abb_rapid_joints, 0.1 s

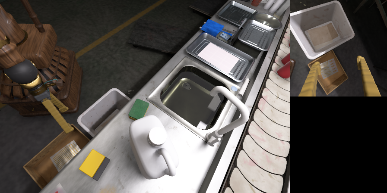R joints -35 35 131 -8 -4 -71, 611 413 656, 25 18 -95, 88 38 30, 140. Camera 939 731 1409, -50 14 -86, 13 99 8
MoveAbsJ [-34.7,35.1,130.7,-8.5,-3.7,-70.7], vmax, fine, tool0;
g_MoveTo 140.0;

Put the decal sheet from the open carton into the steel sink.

MoveAbsJ [-32.3,39.2,131.1,-9.2,-7.6,-62.3], vmax, fine, tool0;
